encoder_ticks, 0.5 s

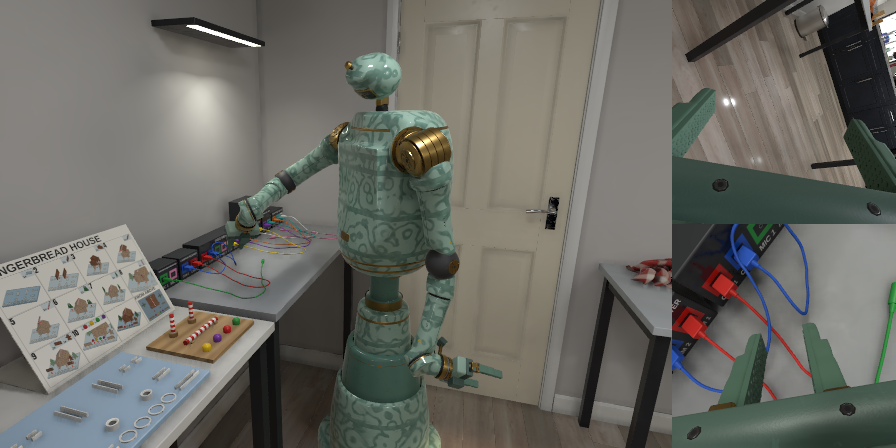R joints 46 44 -70 104 77 -139 8, 429 -346 964, 19 -61 -77, -98 -17 -10, 32. L joints -18 -2 9 40 8 -107 73, -166 320 691, -90 31 -32, -2 69 72, 110. Torso joints 460. Base. Camera 638 1128 1437, -37 -89 -26, -93 38 1
2571,2552,1250,3232,2923,465,2137,32,1846,2029,2154,2498,2136,835,2877,110,460,0,0,2048

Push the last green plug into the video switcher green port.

2614,2637,1106,3280,3210,393,2505,32,1852,2031,2151,2487,2135,841,2878,110,462,0,0,2048
